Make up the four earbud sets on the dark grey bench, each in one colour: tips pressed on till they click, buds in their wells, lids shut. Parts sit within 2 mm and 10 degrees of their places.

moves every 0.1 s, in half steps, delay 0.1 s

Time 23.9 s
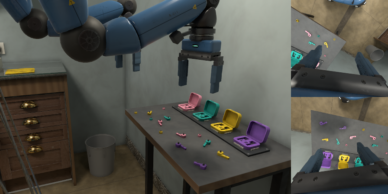C517 R538542413500600500430500572094e469506380 L483541485500600500430500572094e409499459

hold
R492502497500502500500 L484504501500498500500
R482506495500504500500 L459512506500496500500
R468510493500506500500 L433518510500492500500
R460512492500508500500 L410520511500488500500
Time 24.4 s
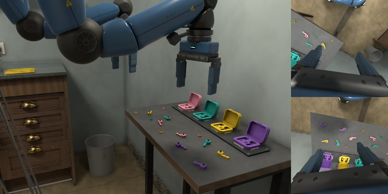C517 R535543412500600500432500573094e467507379 L478543486500600500429500570094e406501459

R454512490500508500500 L399518509500488500500
R455512488500508500500 L398516503500488500500
R456512487500510500500 L397512497500488500500
R456512487500510500500 L398506493500488500500
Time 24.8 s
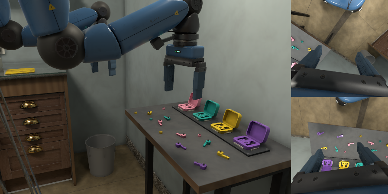C517 R526545410500600500437500577094e459509376 L456547487501600500422501563094e388508455

R460508487500508500500 L410502489501490503500
R468506490500506500500 L427500489501492503500
R480504494500504500500 L454498493500494500500
R492502497 L481498496
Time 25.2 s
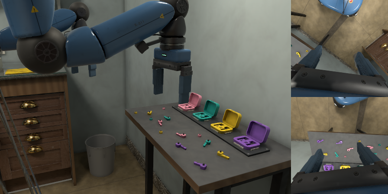C517 R518547408500600500441500581094e451511372 L438547485500600500418500558094e372511448

R500500500
hold
L502500501
hold
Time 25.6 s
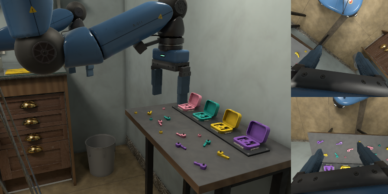C517 R517547408500600500442500581094e449511371 L437547485500600500418500557094e370511447

hold
B503502498
B508506495
B514511492
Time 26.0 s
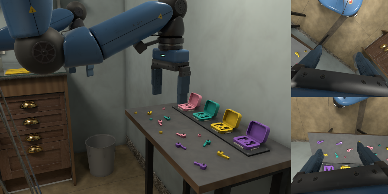C517 R517547408500600500442500581094e450511372 L437547486500600500418500557094e370511447

L501502506499500502500 B519515489
B524518486
L501502506 B528520483
B531523481
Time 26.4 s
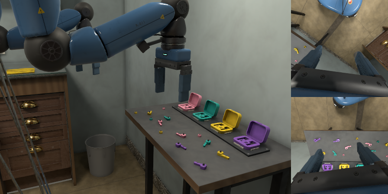C517 R520547414500600500445500583094e450511380 L442547495500600500420500560094e374511458

B534525480
R500500500 B536526479
B538527477
B538528477
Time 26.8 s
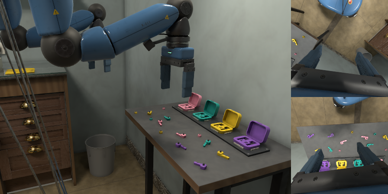C517 R524547424500600500450500587094e453511394 L452547510500600500424500565094e382511476

B538528477
B537527478
B535525479
B533524480
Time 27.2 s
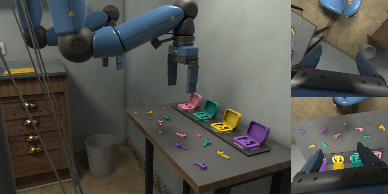C517 R530547436500600500457500590094e457511410 L464547526500600500429500570094e391511497

B529521482
B525519485
B521516488
B517512490
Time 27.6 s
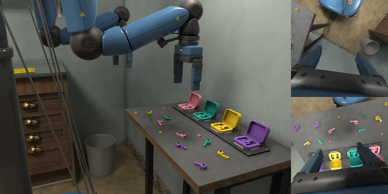C517 R535547443500600500461500592094e460511422 L474547537500600500433500574094e400511513

B511508493
B506504496
hold
hold
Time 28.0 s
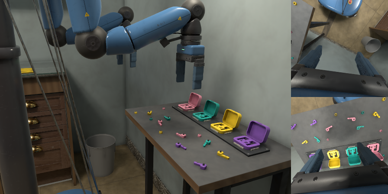C517 R537547446500600500463500593094e462511427 L478547541500600500434500575094e404511519

hold
hold
hold
hold
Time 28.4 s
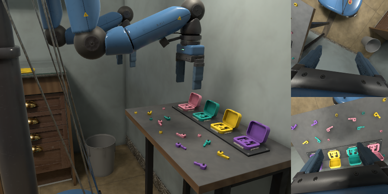C517 R537547445500600500463500593094e462511427 L477547540500600500434500575094e404511519

hold
hold
hold
hold
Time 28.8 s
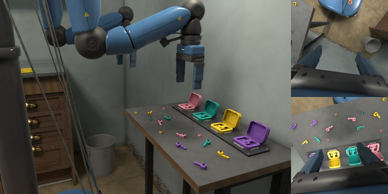C517 R537547446500600500463500593094e462511427 L477547540500600500434500575094e404511519

R500508500e500510500 L500508500e500510500
R500524500e500526500 L500526500e500526500
R500540500e500538500 L500540500e500538500
R500550500e498542499 L500550500e498542499
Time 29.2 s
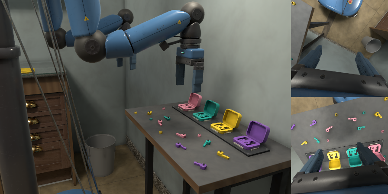C517 R537551445500600500463500593094e462513427 L477551540500600500434500575094e404514519

R500550500e498542499 L500550500e498542499
R500546500e498542499 L500544500e498542499
R500540500e500540500 L500540500e500540500
R500536500e500540500 L500538500e500540500
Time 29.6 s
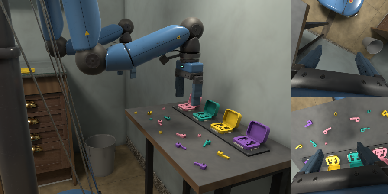C517 R537562445500600500463500593094e462523427 L477562540500600500434500575094e404523519

R500528500e502540501 L500528500e502540501
R500514500e504528501 L500512500e504528501
hold
hold
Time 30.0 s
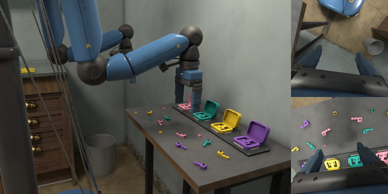C517 R537567446500600500463500593094e462531427 L477567540500600500434500575094e404531519

hold
hold
R485528494500484500460
R463556487500464500460
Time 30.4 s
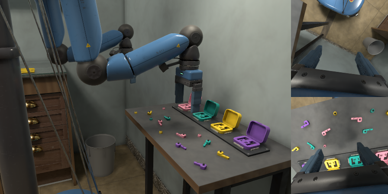C517 R537567445500600500463500593094e462531427 L477566540500600500434500575094e404531519

R426566473500438500460
R400562463500420500500
R412548466500430500500
R441530479500452500460
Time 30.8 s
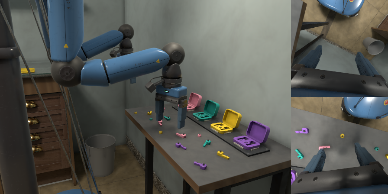C517 R520581439500600500423500564074e445531423 L477567540500600500434500575094e404531519

R474516492500476500460
R494506498500492500468
hold
hold
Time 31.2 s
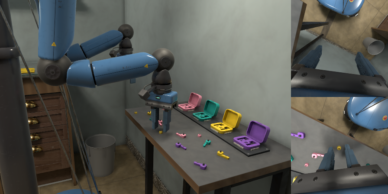C517 R515584438500600500414500550024e436530421 L477567540500600500434500575094e404531519

hold
hold
hold
R501508498
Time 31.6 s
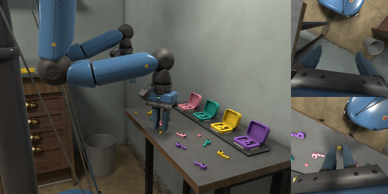C517 R514584438500600500414500551022e436530421 L477567540500600500434500575094e404531519

R501516498
R500516500
R498510499500500500478
hold
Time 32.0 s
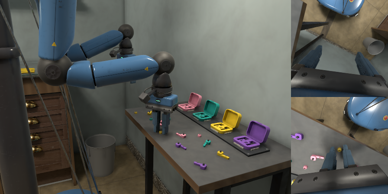C517 R515587437500600500414500551022e436530421 L477567540500600500434500575094e404531519

R500500500
hold
hold
hold
R501496498
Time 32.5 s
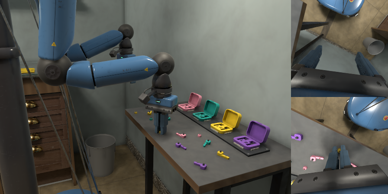C517 R515587437500600500414500551010e436530421 L477567540500600500434500575094e404531519

R505482496500496500500
R512466489500486500500
R535468471500466500500
R561480450500444500500
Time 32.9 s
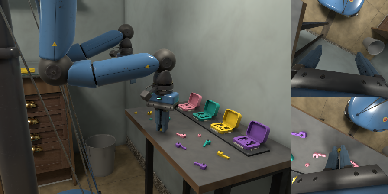C517 R516583436500600500411500546010e437530421 L477567540500600500434500575094e404531519

R581492432497428501500 L500500500
R593498421497420501500
R599498415498414499500
R598498417498414499500
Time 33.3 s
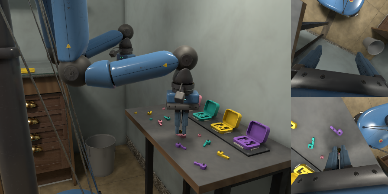C517 R532581422500600500400500498010e453531424 L477567540500600500434500575094e404531519

R588498425498422499500
R575500437498430499500
R552506456498448499500
R533510474498466499500
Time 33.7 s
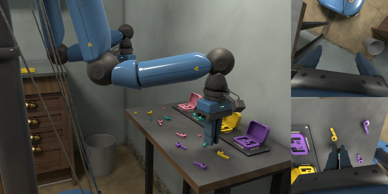C517 R551581406500600500418500442010e473529420 L477567540500600500434500575094e404531519

R515508489
R505502496500496500500
hold
hold
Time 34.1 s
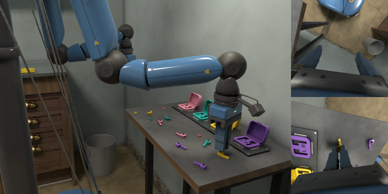C517 R555582402500600500428500430010e478527419 L477567540500600500434500575094e404531519

R497502501
R499508502
R499514502
R499516502
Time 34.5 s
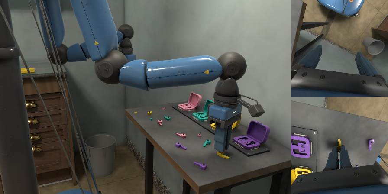C517 R555583402500600500428500431010e477528419 L477567540500600500434500575094e404531519

R499516502
hold
R498490499
R501464503502504501500
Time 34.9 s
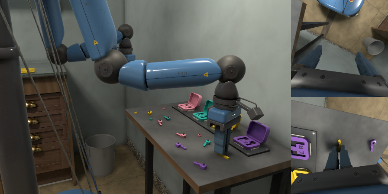C517 R555585402500600499428500431010e477527419 L477567540500600500434500575094e404531519

R505456521500530500500
R509468543500558500500
R509484562500578500500
R511494573500590500500
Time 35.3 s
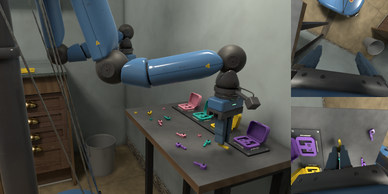C517 R556578407500600500414500448010e478527420 L477567540500600500434500575094e404531519

R510500577500594500500
R510500577501594498500
R512500578501594498500
R512498578503596499500
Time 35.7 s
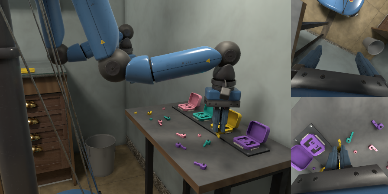C517 R559577423500600499401500515010e479527424 L477567540500600500434500575094e404531519

R517498577503596499500
R523500572502594501500
R530500559500584500500
R532500546500568500500
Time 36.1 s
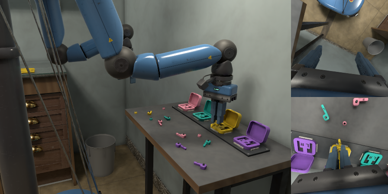C517 R563577440500600500435500576010e484525429 L477567540500600500434500575094e404531519

R527508528501540498500
R518514512
R508512503
hold
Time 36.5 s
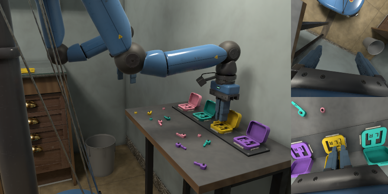C517 R569579447500600500463500593010e490523432 L477567540500600500434500575094e404531519

hold
hold
R500500500
R500504500
R500508500502502501500
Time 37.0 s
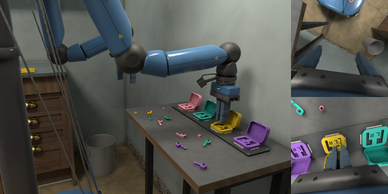C517 R569580447501600500463500593010e490523432 L477567540500600500434500575094e404531519

R500510500
R500508500500500500500
R498504499500500500510
R497502501500500500508
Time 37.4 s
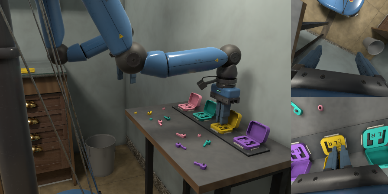C517 R569582447500600500463500593010e490523432 L477567540500600500434500575094e404531519

hold
hold
hold
hold
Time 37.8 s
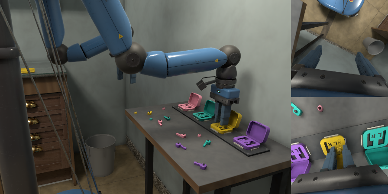C517 R569582447500600500463500593018e490523432 L477567540500600500434500575094e404531519

R498498499
R491486496
R478476497500504500500
R454482503500524500500
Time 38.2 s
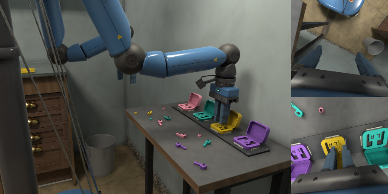C517 R567580447500600500464500593018e489523431 L477567540500600500434500575094e404531519

R429494512500546500504
R410502525500562500500
R400506540499570502500
R397506548499574502500
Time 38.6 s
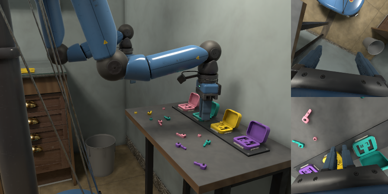C517 R551579451501600500500500600018e476528430 L477567540500600500434500575094e404531519

R397504551502574501500
R399504552502574501500
R399504555502576501500
R401504556502576501500
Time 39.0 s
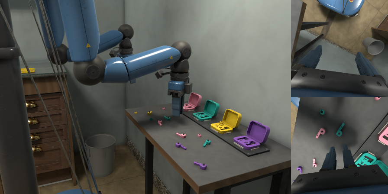C517 R529580462500600500553500585022e459531428 L477567540500600500434500575094e404531519

R400504557502574501500
R400504557502574501500
R402504554502574501500
R410504550502570501500
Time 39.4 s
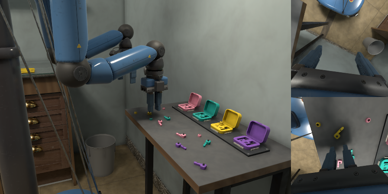C517 R507580474501600500590500543022e449531422 L477567540500600500434500575094e404531519

R421506540502560501500
R444514529502544501500
R466522518501528503500
R486516510501514503500
